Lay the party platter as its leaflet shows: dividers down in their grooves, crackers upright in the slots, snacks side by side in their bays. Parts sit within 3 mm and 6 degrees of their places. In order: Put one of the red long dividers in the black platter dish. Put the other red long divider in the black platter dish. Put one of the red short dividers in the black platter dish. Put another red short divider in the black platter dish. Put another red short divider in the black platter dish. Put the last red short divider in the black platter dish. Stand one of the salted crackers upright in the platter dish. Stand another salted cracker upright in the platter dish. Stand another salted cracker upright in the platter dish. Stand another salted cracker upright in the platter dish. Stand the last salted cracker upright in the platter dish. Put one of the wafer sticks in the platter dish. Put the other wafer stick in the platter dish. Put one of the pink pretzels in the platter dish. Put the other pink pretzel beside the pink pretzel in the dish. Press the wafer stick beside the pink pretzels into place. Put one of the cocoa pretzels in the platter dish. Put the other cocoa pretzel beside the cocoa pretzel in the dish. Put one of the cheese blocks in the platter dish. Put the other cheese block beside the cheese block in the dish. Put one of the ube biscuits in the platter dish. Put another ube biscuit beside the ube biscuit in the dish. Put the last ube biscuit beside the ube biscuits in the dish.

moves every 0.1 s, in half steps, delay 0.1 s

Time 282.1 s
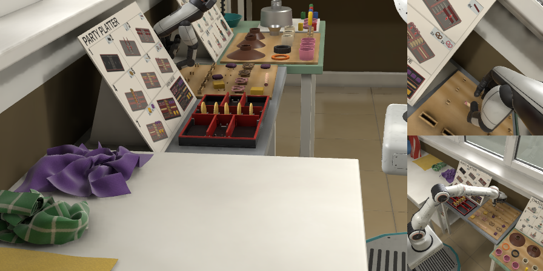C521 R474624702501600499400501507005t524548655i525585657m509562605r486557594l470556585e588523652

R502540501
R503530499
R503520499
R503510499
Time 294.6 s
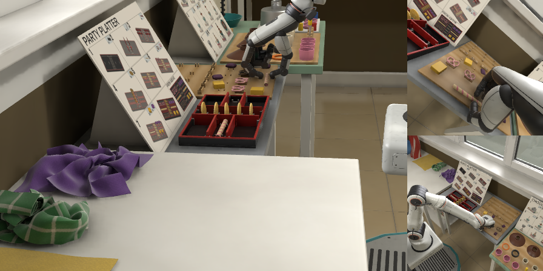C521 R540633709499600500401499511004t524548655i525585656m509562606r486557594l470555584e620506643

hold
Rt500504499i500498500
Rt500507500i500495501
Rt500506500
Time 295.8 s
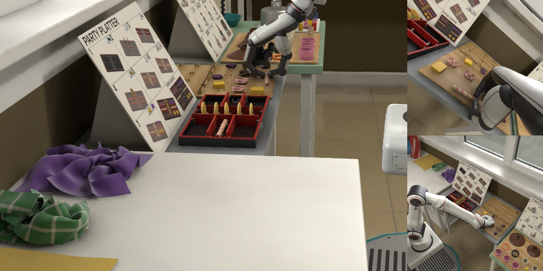C521 R540633708499600500401499511000t524553654i526579656m509562600r486557589l470556580e620506642

R497458491m500500496r500501496l500501497
R488442478503502499500m500500496r500501497l500501497
R470446454506504499500m500501497r499501497
R453460429509504497500m500501498r499502498
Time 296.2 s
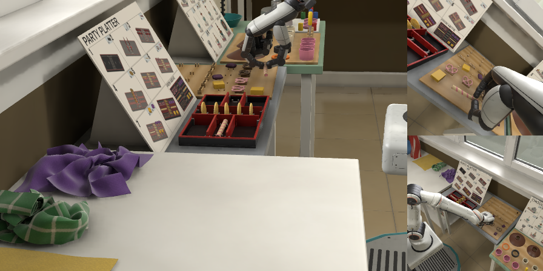C521 R538623705499600501401499512000t524553654i526579656m509562595r486558585l470557576e623505637

R444478414514506497500
R444492409514506500500
R457498420512504500500
R467498429510504499500
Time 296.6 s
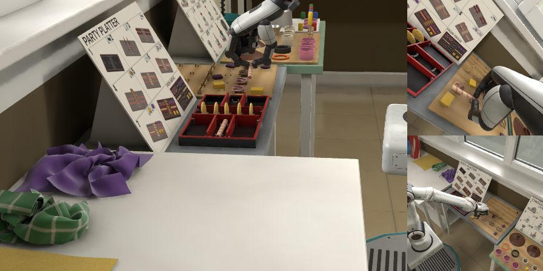C521 R526620688502599511401500516000t524553654i526579656m509563593r486559583l470558575e628503626

R474498438507504500500
R477498440504504500500
R480500442504504500500
R485500443506502502500
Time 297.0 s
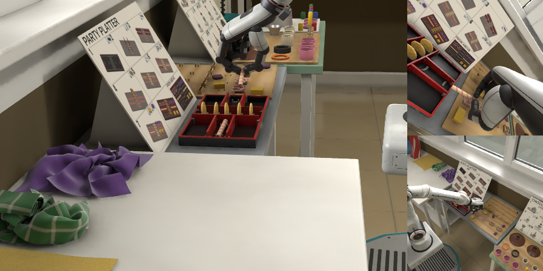C521 R521620675504598517402500519000t524553654i526579656m509563593r486559583l470558575e631502623

R486500444504502500500
R487500442504502500500
R489504440506504499500
R490506439506504499500
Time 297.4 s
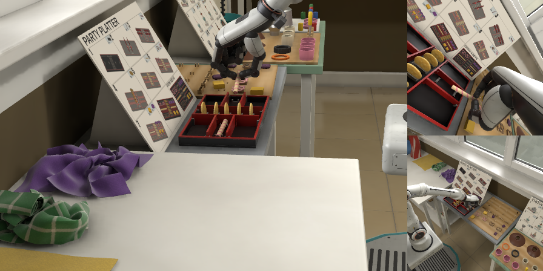C521 R518620663504597522402499521000t524553654i526579656m509563593r486559583l470558575e633502621

R489508440506502499500
R486514448506502499500
R488516464
R494508484
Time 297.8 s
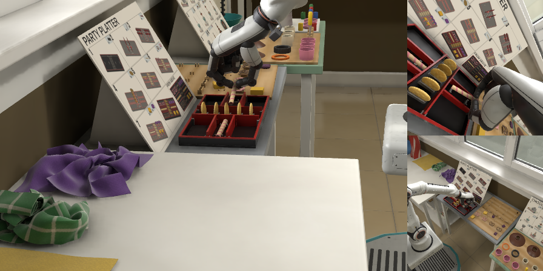C521 R515622651506596527403499523000t524553654i526579656m509563593r486559583l470558575e631502621

R501500498499500502500
hold
hold
hold
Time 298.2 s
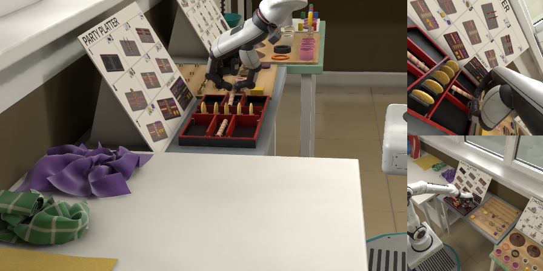C521 R514622650505596527403498524000t524553654i526579656m509563593r486559583l470558575e630502621

hold
hold
R502500501
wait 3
R503506499507502497500
R503510499511502498500
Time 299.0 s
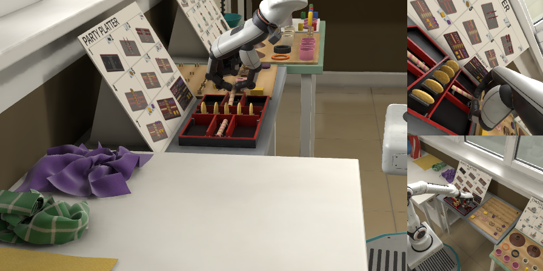C521 R514623651505596528403499524000t524553654i526579656m509563593r486559583l470558575e630502621

R500514500508500498500
R502514501506500499500
R500508500
hold
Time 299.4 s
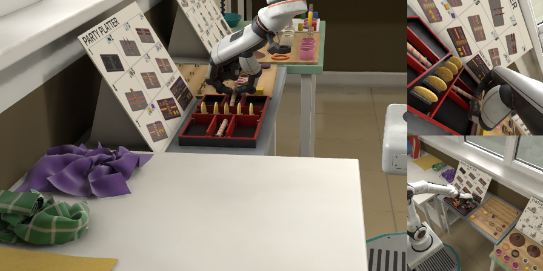C521 R515626651507594533403499524000t524553654i526579656m509563593r486559583l470558575e627503621

hold
hold
R502500501t500501500i500499500
Rt499500500i500499500
R502490501t500499500i500501500
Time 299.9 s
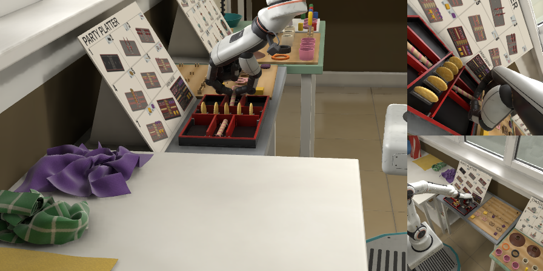C521 R514626651507594533403499524000t524553654i526579656m509563593r486559583l470558575e626503621

R503470499t500498500i500502500
R501454498
R500448500m500500501r500500501l500500501
R502456501m500500503r500498504l500499505
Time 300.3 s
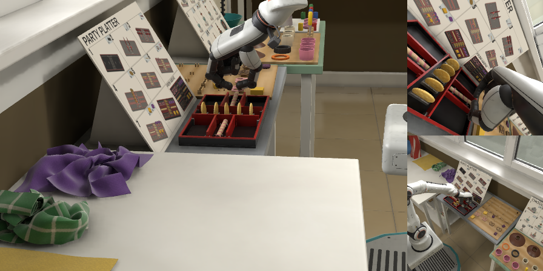C521 R515620651507594533403498524000t524551654i526581656m509563593r486559583l470558575e630502621

R502468501i499501500r500497505
R500482500i500501500m500497506r500497505l501499506
R500492500m500498506r500499504l501498504
R502498501m500498506r500500503l501499504
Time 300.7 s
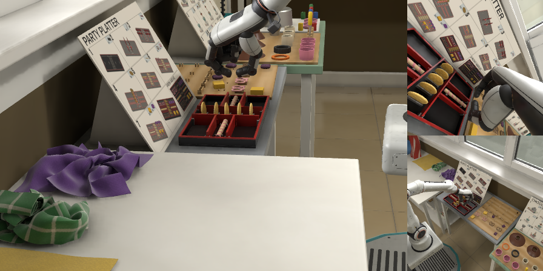C521 R515613651507594533403498524000t524551654i526582656m509562597r486556588l469556580e634502621

Rm500500503r500500502
Rm500501503r500501502
Rt500499502i499502503
Rt500488512i496515514
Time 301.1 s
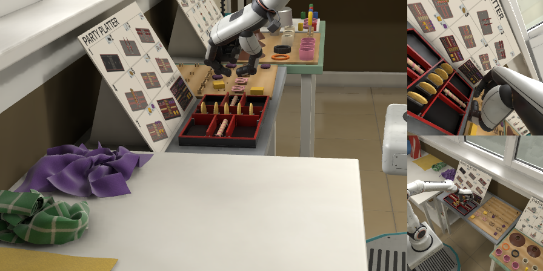C521 R515613651507594533403499524000t524551654i526583657m509561603r486556592l470555584e634502621

Rt499466522i495540522m500500501
Rt500448520i495555516m499500501r500500501
Rt498448509i499547505m499501501
Rt498466499
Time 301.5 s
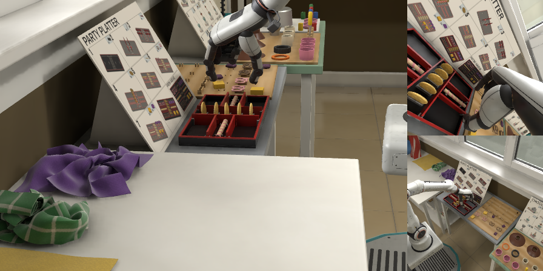C521 R515613651507594533403499524067t523509678i520632679m509561605r486556593l470555585e634502621

Rt498484497i502509498
Rr500501500
hold
hold
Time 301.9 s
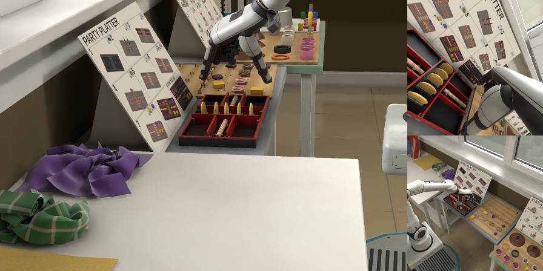C521 R515613651507594533403499524099t521484675i522648676m508562605r486557593l470555585e634502621

R500486514498510503500t500506501i500495501
R502476527495520504500t500512502i499490502
R504480531494528506500t500516501i499488501
R503490528493532507500t500513500i500487500
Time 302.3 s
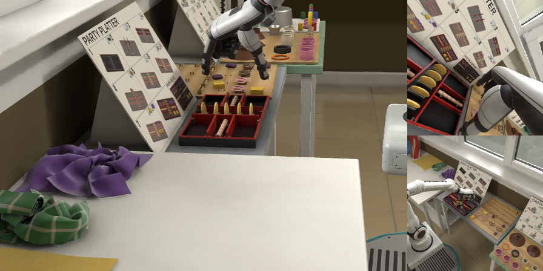C521 R515610654508595530406497534087t521493677i521641678m508562605r486557593l470555585e635502621

R503496525495534508500t500510500i500489500
R503498525496534507500t500511500i500488500
R502500523496536507500t500514500i500487500
R504500524494536506500i500488500
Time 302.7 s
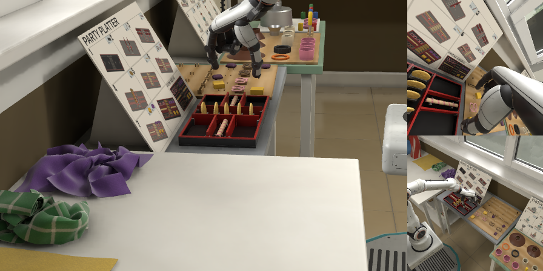C521 R515609659509597523418494557064t521508677i521625678m508562605r486557593l470555585e633502621

R504498524494534506500t500510500i500488500
R503498525496534507500t500510500i500488500
R504500524496534507500t500509500i500488500
R504500524496534507500t500509500i500495500
